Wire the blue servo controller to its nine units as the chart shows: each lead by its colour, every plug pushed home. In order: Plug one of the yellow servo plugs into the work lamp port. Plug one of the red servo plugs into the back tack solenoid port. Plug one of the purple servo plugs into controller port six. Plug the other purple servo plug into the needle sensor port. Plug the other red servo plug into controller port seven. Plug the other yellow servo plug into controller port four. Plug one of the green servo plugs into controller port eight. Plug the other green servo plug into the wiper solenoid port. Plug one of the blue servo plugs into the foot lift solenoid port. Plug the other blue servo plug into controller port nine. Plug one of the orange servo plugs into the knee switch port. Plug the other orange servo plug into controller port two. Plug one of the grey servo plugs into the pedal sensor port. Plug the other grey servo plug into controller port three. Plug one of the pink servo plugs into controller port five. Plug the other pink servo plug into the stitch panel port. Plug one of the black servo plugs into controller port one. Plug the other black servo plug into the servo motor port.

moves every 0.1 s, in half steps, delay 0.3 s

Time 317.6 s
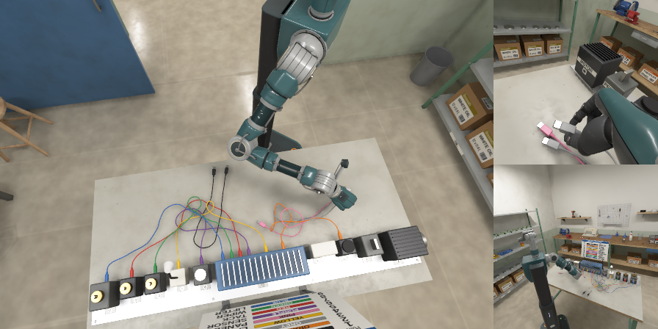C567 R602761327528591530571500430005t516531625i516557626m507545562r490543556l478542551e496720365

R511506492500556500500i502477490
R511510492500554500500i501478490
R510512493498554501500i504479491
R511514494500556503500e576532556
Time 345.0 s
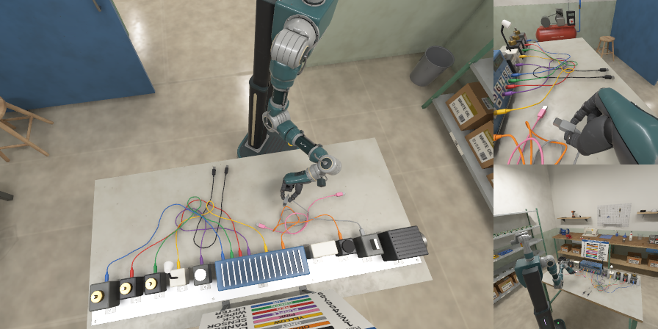C567 R540759324477579444407500537004t517533625i516559626m507545563r490543556l478542551e532742408

R498498504
hold
hold
hold
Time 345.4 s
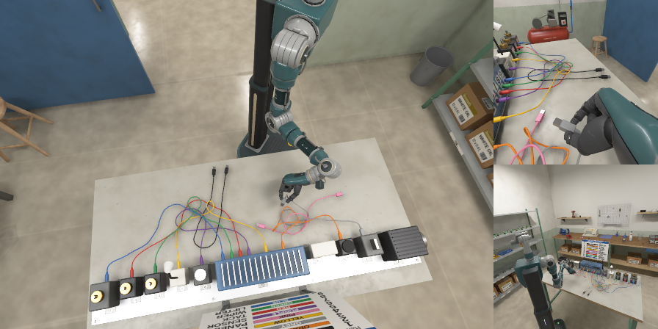C567 R539759323474579444409499542004t517533625i516559626m507545563r490543556l478542551e535742408

R480500493500506500500
R457502482502512499500
R430502470500516497500
R415504463500518497500
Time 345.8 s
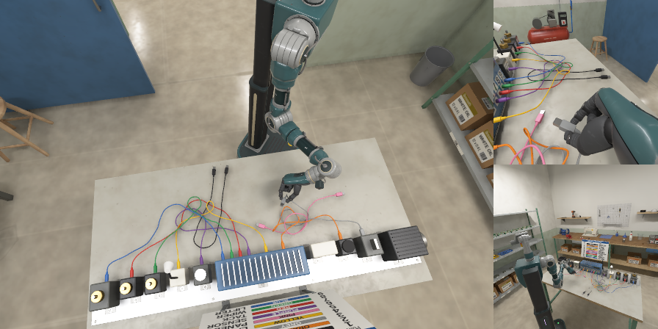C567 R538759323474579444409499542004t517533625i516559626m507545563r490543556l478542551e534742408

R410504462502520499500e475490459
R413502463502520499500i502487495e489490458
R422502468502518499500t500513496i502485494e507490465
R437502475502516499500t500515496i503484494e519492471
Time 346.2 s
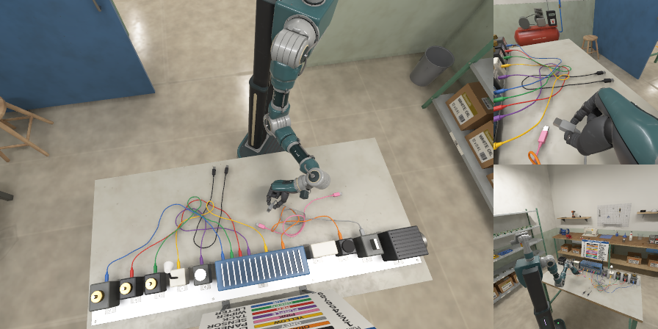C567 R523760316468580449415500553004t517533625i516559626m507545563r490543556l478542551e532741403

R454500482500512500500t500517494i503483493e517492475
R469500488500506500500t500516495i502485494e512496483
R487498492502496499500t500513496i502487495
R502496493503484498500t500510497i502490497
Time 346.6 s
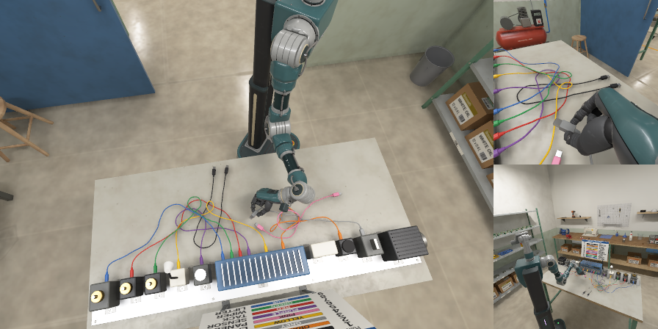C567 R508761310463581454422500563004t517533625i516558625m507545563r490543556l478542551e532739396

R511494492505474496500
R517496490508468494500
R519494486509464496500
R518494484509462496500
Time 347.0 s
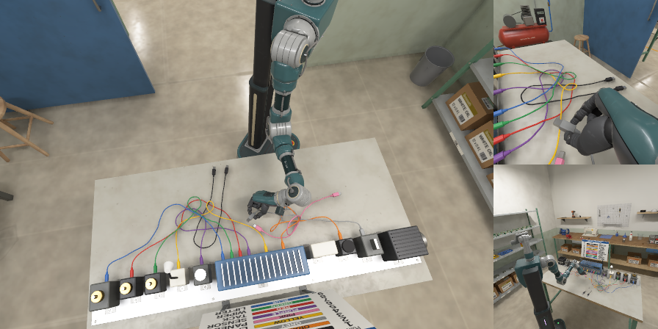C567 R506760307467582454419500559005t517533625i516559626m507545563r490543556l478542551e533739394

R520494483509462496500
R522494483509462496500
R522496483510462497500e473496497
R521496482509462498500e471494494
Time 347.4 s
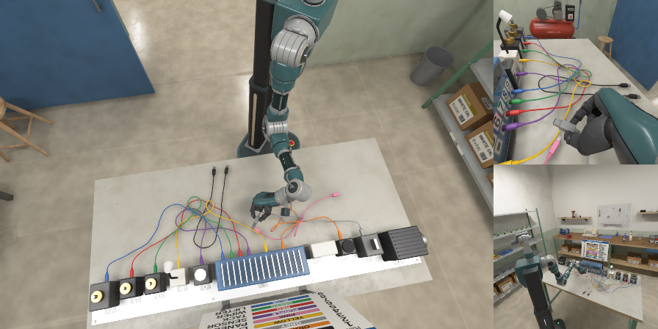C567 R511760304482586453407500536004t517533625i516559626m507545563r490543556l478542551e530739397

R523498478509462498500e472494493
R528502477507462500500
R533510473504462499500
R534520472503464500500t500511497i502488496
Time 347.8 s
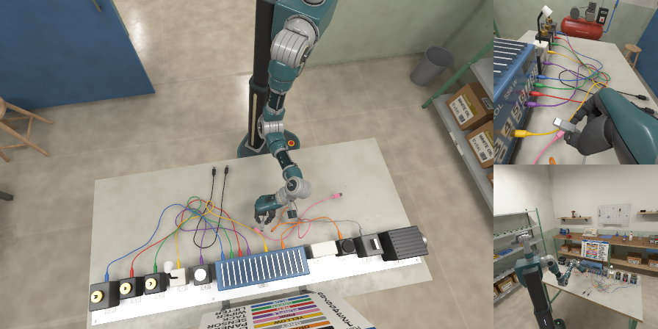C567 R516760299495590456400500510004t517533625i516559626m507545563r490543556l478542551e525739397

R528534474500474500500
R517544480500486500500t500513496i502486495
R509542488499494498500t500515496i502484494
R502530496t501517495i502482493
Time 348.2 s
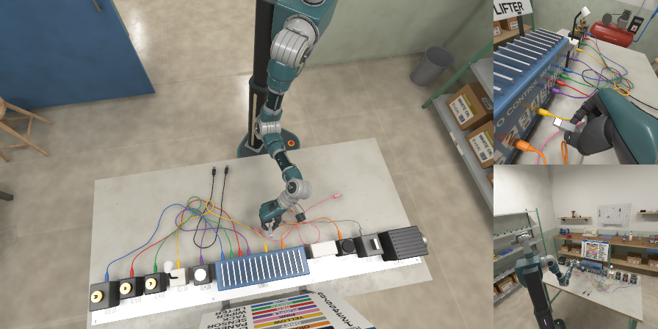C567 R523763293506592460401499484004t517533625i517559626m507545563r490543556l478542551e521738395

R500516503t500511497i501488496
R498506504500500500500t500509497i501489496
hold
hold
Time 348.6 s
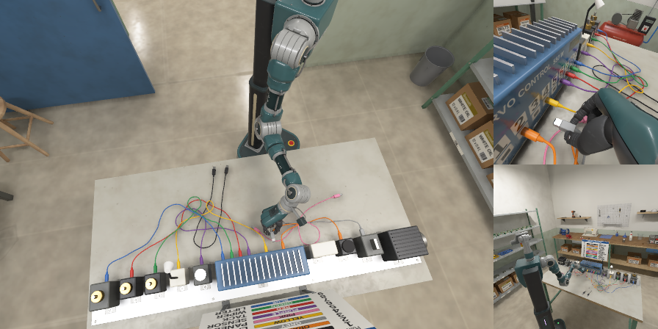C567 R525771291508591460402500479004t517533625i516559626m507545563r490543556l478542551e522738395

Rt501511497
hold
R501496502
hold
